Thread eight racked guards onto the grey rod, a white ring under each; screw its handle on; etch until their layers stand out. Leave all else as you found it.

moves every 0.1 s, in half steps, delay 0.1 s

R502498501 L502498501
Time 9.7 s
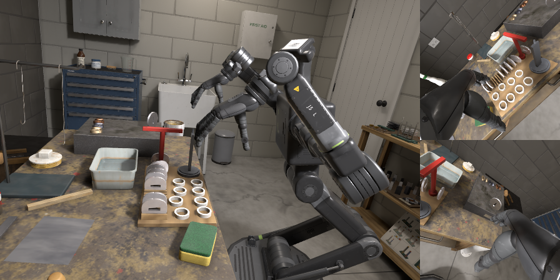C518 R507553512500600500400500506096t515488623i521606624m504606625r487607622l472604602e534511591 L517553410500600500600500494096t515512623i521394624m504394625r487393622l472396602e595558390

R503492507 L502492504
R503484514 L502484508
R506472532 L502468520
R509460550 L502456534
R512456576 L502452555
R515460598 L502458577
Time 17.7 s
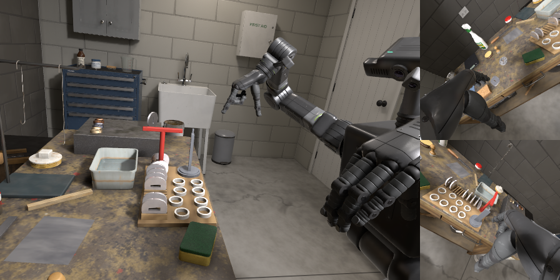C518 R533543464500600500401500484072t515488623i516605624m506544575r490540567l479539559e579535532 L560543326500600500599500516096t515512623i521394624m504394625r487393622l472396602e630530275

E377501
E407501
E443500
hold
hold
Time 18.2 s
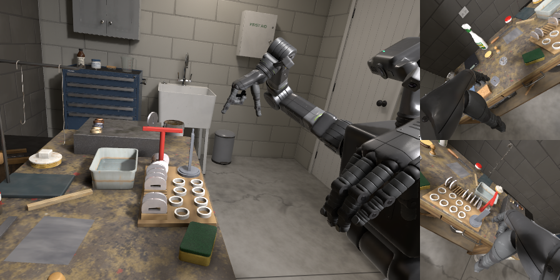C518 R533543464500600500401500484072t515488623i516605624m506544575r490540567l479539559e579535532 L560543326500600500599500516096t515512623i521394624m504394625r487393622l472396602e630530275

hold
hold
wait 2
R495506495496504501500t500503501i500497501
R487516488492510502500t500509501i500492501
R475536479484520503500t500511501i500489501
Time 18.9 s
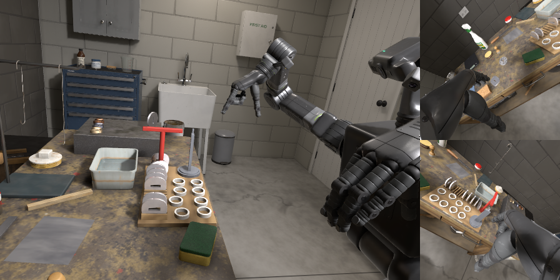C518 R533544464500600499401500485071t515488623i516605624m506544575r490540567l479539559e579536532 L560543326500600500599500516096t515512623i521394624m504394625r487393622l472396602e630530275

R465550469477528507500t500511500i500488500
R455566461469536509500t500512500i500487500
R449572456465542510500t500513500i500487500
R449576452465542510500t500506500i500494500r500500499
R448578450465544510500t501517499i501484499m500500497r500500497l500501498
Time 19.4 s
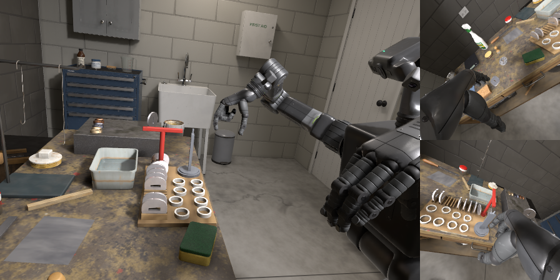C518 R522558454492597478401495514040t515509624i516583625m506544575r490540567l479539559e577540531 L560543326500600500599500516096t515512623i521394624m504394625r487393622l472396602e630530275

R446578450463544510500t500503500i500499500m500499500r500500499l500501500
R449576452463544510500t500510499i500490499m500500499r500500499e457526472
R453576455467540509500t499496500i499506500m500500501r500500501e457526472
R459574460471536508500r500500501
R469568470479526507500l500499501
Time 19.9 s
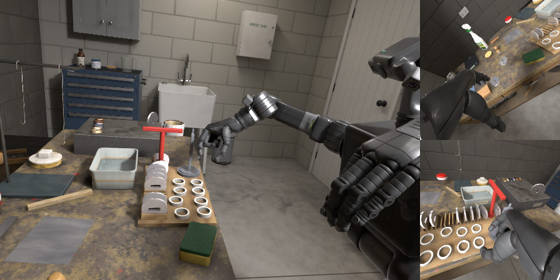C518 R509577441474587457412497548029t515517624i515577625m506544574r490540565l479540559e567546526 L560543326500600500599500516096t515512623i521394624m504394625r487393622l472396602e630529275

R480558482485518505500
R492542491
R498524498
R502510500
hold
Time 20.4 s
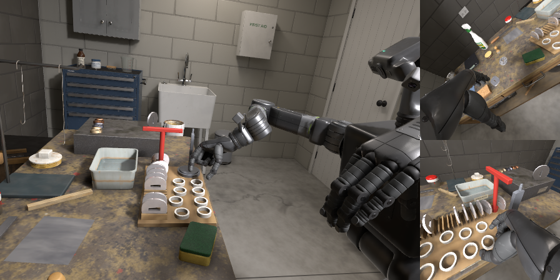C518 R505588437467582453418500557034t515513624i515581625m506544574r490540566l478539560e562553521 L560543326500600500599500516096t515512623i521394624m504394625r487393622l472396602e630530275

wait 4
R502496502
R503494503
hold
hold
R502498500
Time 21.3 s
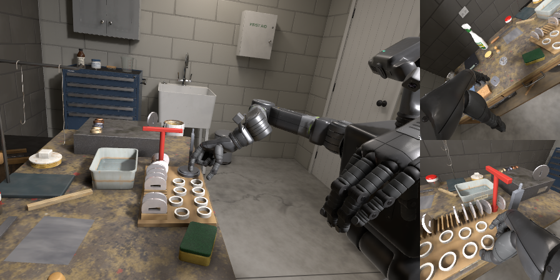C518 R505588437467582453418500557034t515513624i515581625m506544574r490540566l478539560e562553522 L560543326500600500599500516096t515512623i521394624m504394625r487393622l472396602e630530275

hold
R502502500
R502506502
R502510502
R500510502500502500500
R502512502
R502512502
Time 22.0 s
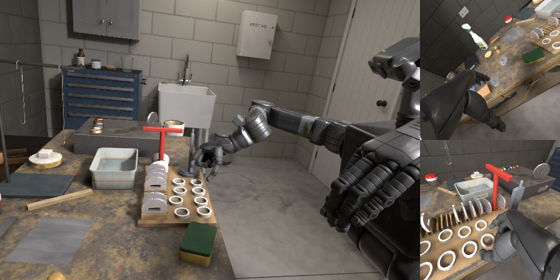C518 R505590437467582453418500557034t515513624i515581625m506544574r490540566l478539560e562554522 L560543326500600500599500516096t515512623i521394624m504394625r487393622l472396602e630530275

R502512502
R500510502498500500500
R500510502
R502510502
R502510502
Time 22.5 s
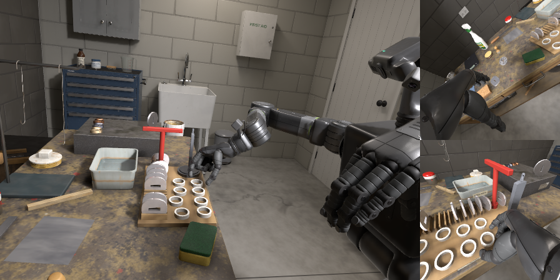C518 R505593438467582453418500558034t515513624i515581625m506544574r490540566l478539560e562555522 L560543326500600500599500516096t515512623i521394624m504394625r487393622l472396602e630530275

R502510502
R502510502
hold
hold
hold
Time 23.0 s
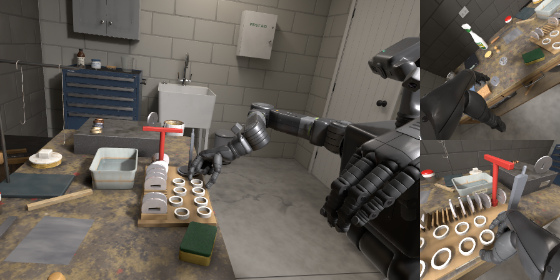C518 R506596438467582453418500558034t515513624i515581625m506544574r490540566l478539560e562557522 L560543326500600500599500516096t515512623i521394624m504394625r487393622l472396602e630530275

R500500502t500504500i500496500
Rt500510500i500490500
Rt500512500i500488500
R502500500t500502500i500498500l501500499
Rt500505499i500498500m500500499r500500498l501501498
Rm500500497r500500497l501500497
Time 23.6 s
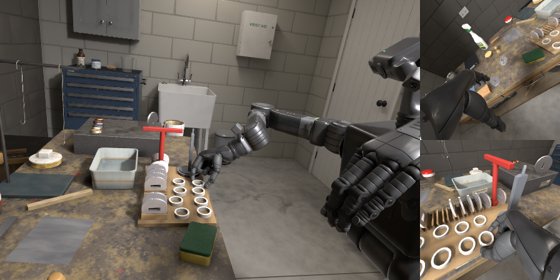C518 R506596438467582453418500557024t515518625i515572625m506544574r490540566l478539560e563557522 L560543326500600500599500516096t515512623i521394624m504394625r487393622l472396602e630530275

Rr500500497
Rm500500497r500500497l500500497
Rm500500497
Rm500500497r500501498
R500488502l500501499
R500472502r500501499l500501499
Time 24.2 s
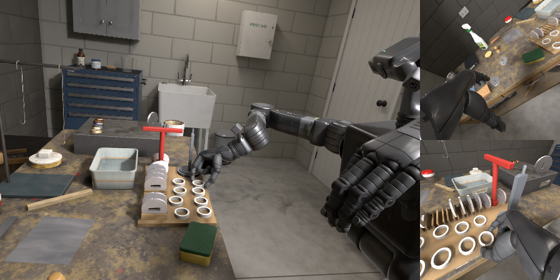C518 R506596438467582453418500558025t515519624i515573625m506544569r490540561l479539555e563557522 L560543326500600500599500516096t515512623i521394624m504394625r487393622l472396602e630530275

R504442501t501508499i501494499m500500499r500501499
R509416502t501508499i501493499r500501498l500501499e502460500
R513416503t500500501i500499501m500500507r500499506l501499505e504456501
R509448502i499502501m500500507r500499506e502474500
R504482501t500502500i500497499m500500504r500499504l501499504
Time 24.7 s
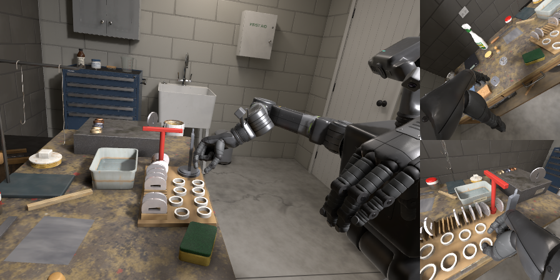C518 R506582438467582453418500558013t516527623i516567625m506543569r490541561l478540555e563550522 L560543326500600500599500516096t515512623i521394624m504394625r487393622l472396602e630529275

Rt500499500i500499500m500500502r500500502l500500501
Rt500503500i500496500m500500501r499500500
R502502500t500499500i500501500m500500501
R502506500t500494500i500506500
R502516498t499488500i499513500
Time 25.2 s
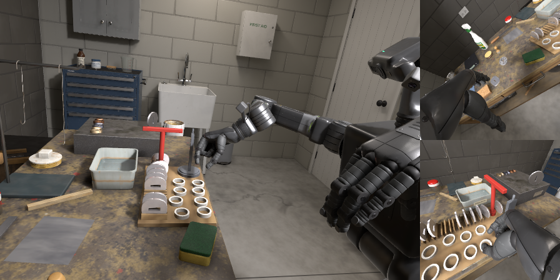C518 R507580438467582453418500558013t515526624i516566625m506543574r490540566l479539559e563549522 L560543326500600500599500516096t515512623i521394624m504394625r487393622l472396602e630530275

R500524498t500488500i499513500r501500501
R499528496
R499530496
R500528498
R500526500
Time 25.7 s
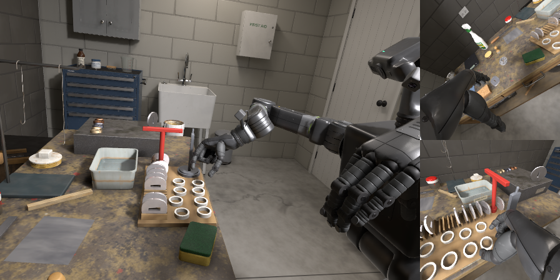C518 R506586437467582453418500558033t515514624i515581625m506543574r490540566l479539559e562552522 L560543326500600500599500516096t515512623i521394624m504394625r487393622l472396602e630530275

R500524500
R500522500
R502520500
R502512502
R502506502
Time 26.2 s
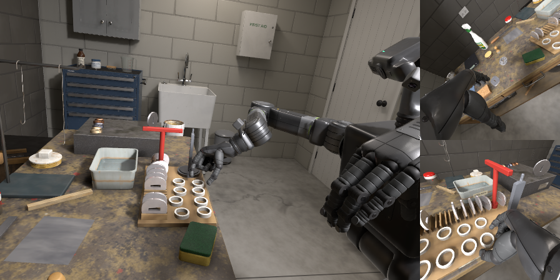C518 R506593437467582453418500558034t515513624i515581625m506543574r490540566l479539559e562555522 L560543326500600500599500516096t515512623i521394624m504394625r487393622l472396602e630530275

hold
hold
hold
R502500500
R502502500
R502506500
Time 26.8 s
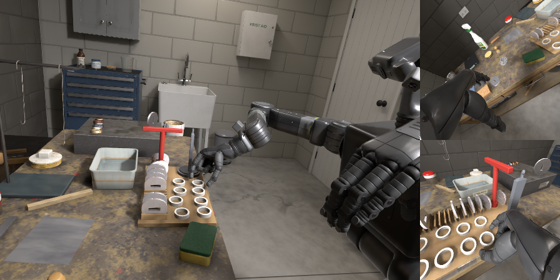C518 R506594437467582453418500558034t515513624i515581625m506543574r490540566l479539559e562555522 L560543326500600500599500516096t515512623i521394624m504394625r487393622l472396602e630530275

R502508502
R502508502
R502508502
R500510500
R500510500
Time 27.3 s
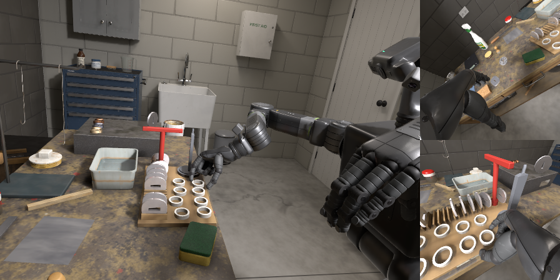C518 R506596437467582453418500558034t515513624i515581625m506543574r490540566l479539559e562556522 L560543326500600500599500516096t515512623i521394624m504394625r487393622l472396602e630530275

R502498500i500501501
R502496500
hold
hold
hold
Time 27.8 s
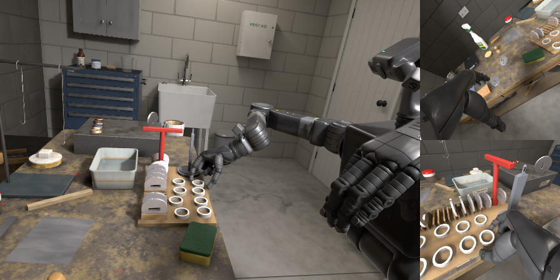C518 R506596437467582453418500558034t515513624i515581626m506543574r490540566l479539559e562556522 L560543326500600500599500516096t515512623i521394624m504394625r487393622l472396602e630530275

hold
R498500502t500506501i500495500
Rt500512501i500489500
R497500503t500512500i500488499
R498502500t500503499i500495499r500500499
Rt500505499i500496499m500500498r500500498l500500499
Rm500500497r500500497l500500497
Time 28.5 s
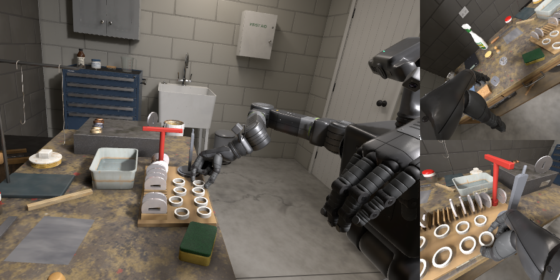C518 R506596437467582453418500557022t515519625i515571625m506543574r490540566l479539559e562556522 L560543326500600500599500516096t515512623i521394624m504394625r487393622l472396602e630530275

Rt500506499m500500497r500500497
Rm500500497r500500497
Rm500500497r500500497l500501498
R498498502m500500497r499501498
R498486502
R498470502r500501499
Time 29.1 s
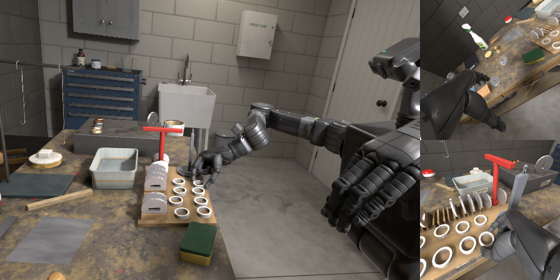C518 R506596437467582452418501557022t515519624i515570625m506543569r490540561l478540555e562556522 L560543326500600500599500516096t515512623i521394624m504394625r487393622l472396602e630530275

R499438506t501508499i501494499m500501499r500501499l501500499
R502410510t500505500i501494499m500501498r500501498l501500498
R504386518t500503500i501495499
R505374523
R503372532t500504499e521450514
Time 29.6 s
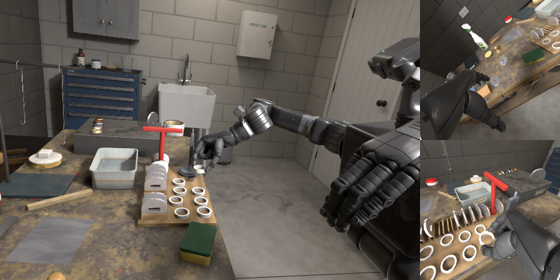C518 R505580439467582453418500558020t515522624i515570625m506544566r490541559l479540553e563551523 L560543326500600500599500516096t515512623i521394624m504394625r487393622l472396602e630530275

R498380539m500500501l500500501
R485406552
R469432564
R459466568
R460490562
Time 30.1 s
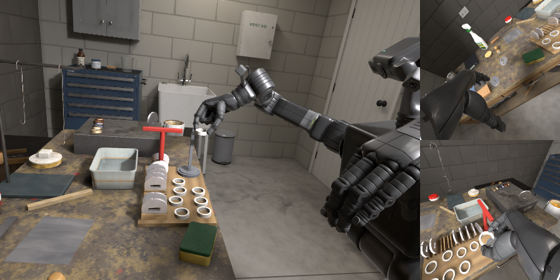C518 R503555449467582453418500558020t515522624i516570625m506544567r490542559l478540554e569542526 L560543326500600500599500516096t515512623i521394624m504394625r487393622l472396602e630530275

R472506543
R487508523
hold
hold
hold
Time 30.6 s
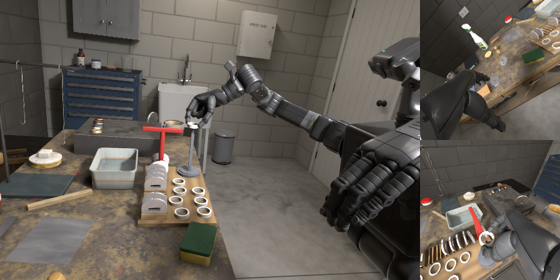C518 R496555459467582453418501557020t515522624i516570625m506544567r490542559l478540554e572545529 L560543326500600500599500516096t515512623i521394624m504394625r487393622l472396602e630530275

hold
R502506500
R502514500
R502522500
R504526499
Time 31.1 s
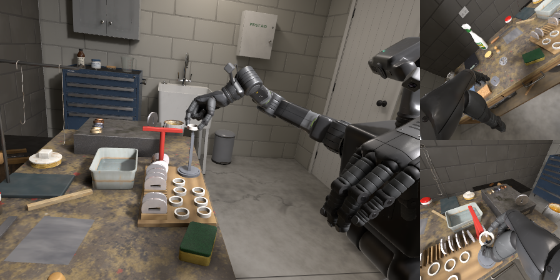C518 R496557458467582453418500558020t515522624i516570625m506544567r490542559l478540554e573545530 L560543326500600500599500516096t515512623i521394624m504394625r487393622l472396602e630530275

R504528499
R502530500
R500542500t501505500r500500501
R500558500
R502582502
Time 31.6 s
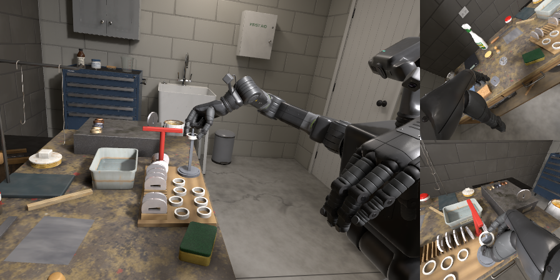C518 R496566458467582453418500558020t515522624i516570625m506544567r490542559l478540554e574548531 L560543326500600500599500516096t515512623i521394624m504394625r487393622l472396602e630530275

R502596502e512524508
R502602502e512522508
R502594500
R502568500
R502542500
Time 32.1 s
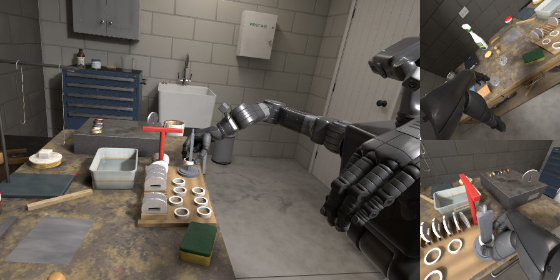C518 R496586458467582453418500558020t515522625i516570625m506544567r490542560l478540554e576554533 L560543326500600500599500516096t515512623i521394624m504394625r487393622l472396602e630529275

R502516500
hold
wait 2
R502498502500502500500t500502500i500498500
R502498500500504500500t499500500i500499500
R502498500500506500500t500499500i500501500
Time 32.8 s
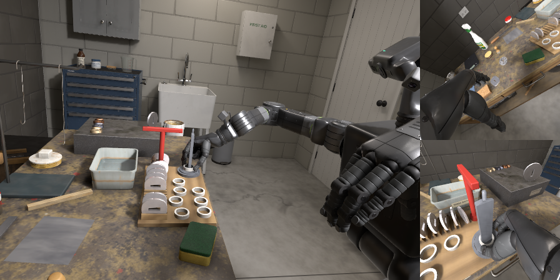C518 R496592458467582453418500558020t515522625i516570625m506544567r490542560l478540554e576555533 L560543326500600500599500516096t515512623i521394624m504394625r487393622l472396602e630529275

R502500500500506500500t500498500i500502500
R502500500500506500500t500498500i500503500
R502500500500506500500t500497500i500503500
R502498500502506500500t500491499i500509500m500500503r500500502l500500502
R502498502502506500500t500484499i500514500m500499505r500498503
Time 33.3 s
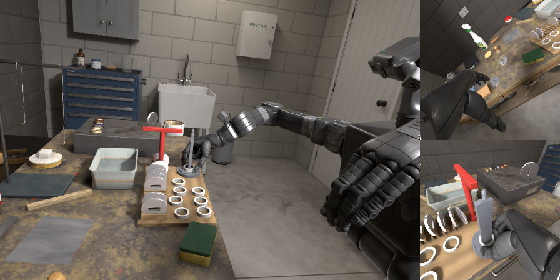C518 R497593458465582454421500562024t515519625i515573625m506544567r490542560l478540554e575556532 L560543326500600500599500516096t515512623i521394624m504394625r487393622l472396602e630529275

R510494510t500479499i500518500m500499505r500498503l500500503
R520488518t500486500m500500504r500499503
R538482525502498500500t500494500
R553478517504496499500r500500502l500500501
R567480488510494498500m500500501r500500502
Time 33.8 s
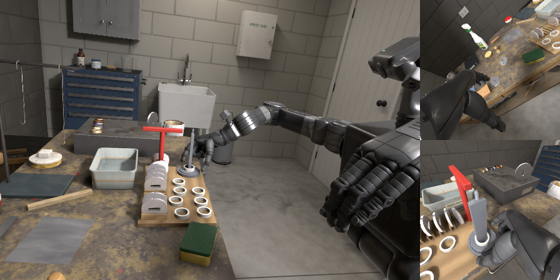C518 R499592461464582456423500564054t515499624i515593625m506544573r490540564l478540557e578555534 L560543326500600500599500516096t515512623i521394624m504394625r487393622l472396602e630529275

R571484452514490497500
R559488415521484493500l501499502
R539490397529480492500e397478430
R505486392537476490500l501499501e380470407
R476482397541472489500e387460393
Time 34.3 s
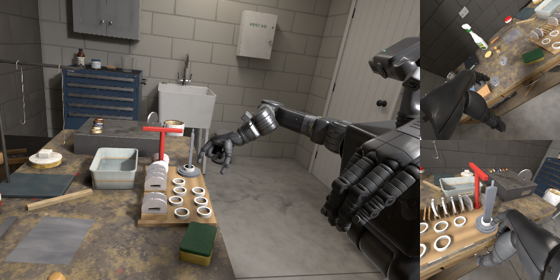C518 R514588453469587463418495557054t515499624i515593625m506544574r490540566l478540559e570553529 L560543326500600500599500516096t515512623i521394624m504394625r487393622l472396602e630530275

R450478400544468486500
R440476402546466486500
R437476405548468486500
R437474405548468487500
R434476404548466487500
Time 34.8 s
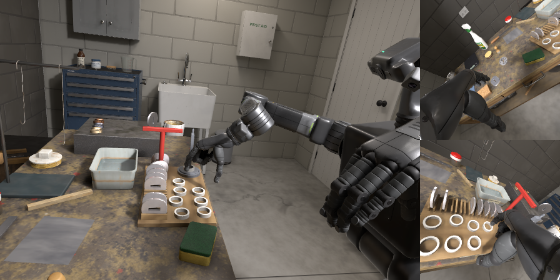C518 R505584427485599494405488529054t515499624i515593625m506544574r490540566l479539559e548543501 L560543326500600500599500516096t515512623i521394624m504394625r487393622l472396602e629530275

R434478404546466488500
R433480398546466488500
R434484394545466490500
R437492397543468491500
R443500408537472492500
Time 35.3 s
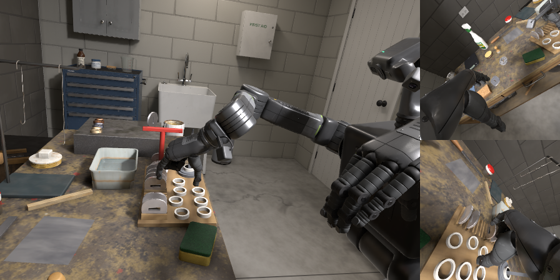C518 R489579403493595531400493497054t515499624i515593625m506544574r490540566l479539559e540535465 L560543326500600500599500516096t515512623i521394624m504394625r487393622l472396602e630530275

R457516434527480494500
R473530461516488499500e507530429
R487532486506494501500e500534471
R496526499e494534493
R501514504
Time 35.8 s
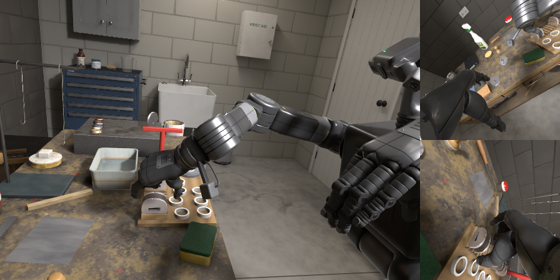C518 R480583388491586550402501482054t515499624i515593625m506544574r490540566l479539559e542539442 L560543326500600500599500516096t515512623i521394624m504394625r487393622l472396602e630529276

hold
hold
R502498502500500500500
hold
hold
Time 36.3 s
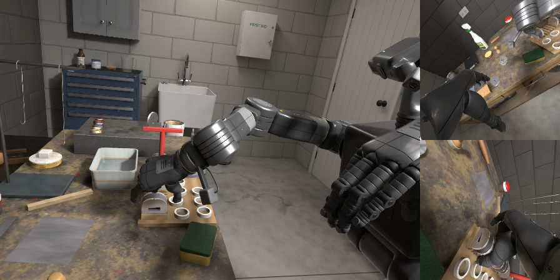C518 R480585388491586549402500481054t515499624i515593625m506544574r490540566l479539559e542541442 L560543326500600500599500516096t515512623i521394624m504394625r487393622l472396602e630529275

R501510504t500507500i500493500
R499522504t500512500i500488500e496524499
R499532504t500513500i500487500e494538499
R498530502t500512500i500487500
R501518504500502500500t500511500i500495500
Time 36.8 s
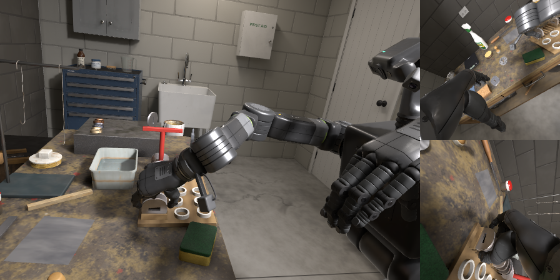C518 R480590389491586549402500481038t515510624i515582625m506544574r490540566l479539559e541545442 L560543326500600500599500516096t515512623i521394624m504394625r487393622l472396602e629530276

Rt501504500
Rt502510499i501490499m500500497r500501498l500500498
Rt503516499i502482498r500500497
R500502502t503517499i502482498m500500497l501500497
Rt503519498i502481497m500500497r500500497
Rm500500497r500500497l501501498
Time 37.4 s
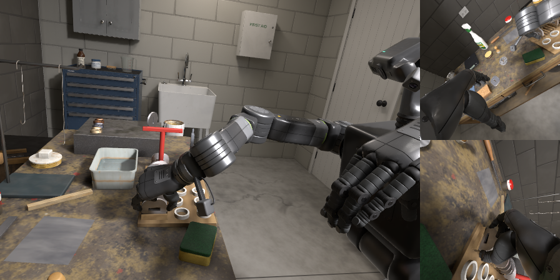C518 R480591389491586550402500482036t514511624i515581625m506544571r490540564l479539558e541547442 L560543326500600500599500516096t515512623i521394624m504394625r487393622l472396602e629530276

Rm500500497r500500497l500500498
R503496503m500500497r500500497l500500498
R503486503
R503464505498500502500t502519498m500500497r500501497l500501498
R504440511495504505500
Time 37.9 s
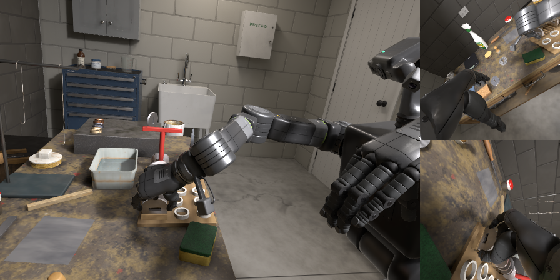C518 R480590389491586550402501482036t516511624i515580625m506544566r491540559l479540554e541546442 L560543326500600500599500516096t515512623i521394624m504394625r487393622l472396602e629530276

R509426525488510509500i501482498m500500497l500501498
R514424538480516512500
R518432555472524520500m500501498r499501499l500501499
R521442567467530526500
R524452573463534526500
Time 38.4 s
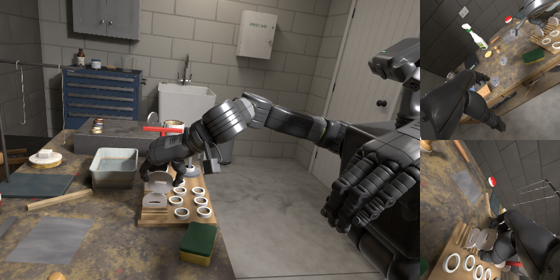C518 R482574396487592537401488495036t516511625i515580625m506544563r490541557l478541552e540539452 L560543326500600500599500516096t515512623i521394624m504394625r487393622l472396602e630530276

R526454572463534526500t500519497r500501499l500501499
R526456572461534527500e510482584
R526454572461534529500e517470580
R526456574463534528500e523466577
R528456574463534528500e526468574
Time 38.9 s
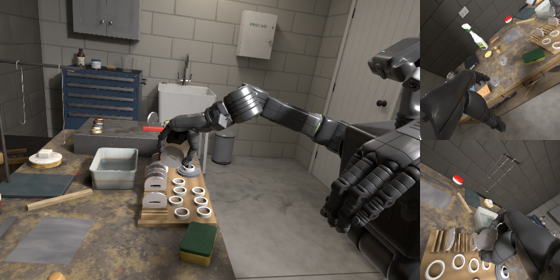C518 R487564412472595512409469529036t515511624i515580626m506545562r490542556l478542551e541535475 L560543326500600500599500516096t515512623i521394624m504394625r487393622l472396602e630530275

R528458574461534527500e532462571
R528458572461534527500e537460568
R526464572461534527500e540460563
R524476573463534526500e537474559
R522484571463534526500e537480556
